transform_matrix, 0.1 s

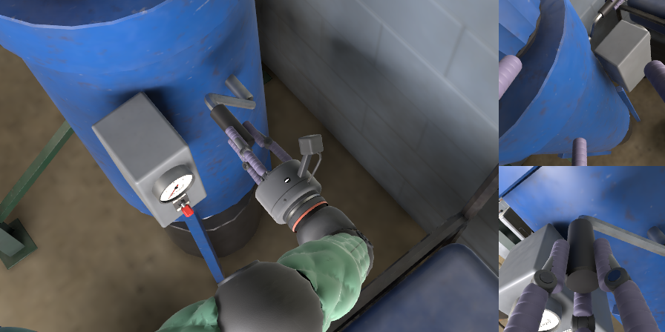R 480 -322 1226, 72 70 -4, 70 -72 -1, 24. L 465 74 1480, 24 -83 -50, -96 -28 0, 102. Camera 58 -455 2130, 38 11 -92, 12 -99 -7
right matrix: 0.035 0.697 0.716 0.480 0.016 -0.717 0.697 -0.322 0.999 -0.013 -0.036 1.226; gripper: 0.024
left matrix: 0.141 -0.960 0.241 0.465 -0.476 -0.279 -0.834 0.074 0.868 0.003 -0.496 1.480; gripper: 0.102

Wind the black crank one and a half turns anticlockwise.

right matrix: 0.044 0.707 0.706 0.443 0.032 -0.707 0.706 -0.284 0.999 -0.009 -0.054 1.167; gripper: 0.014
left matrix: 0.140 -0.960 0.242 0.466 -0.475 -0.280 -0.834 0.073 0.869 0.002 -0.495 1.479
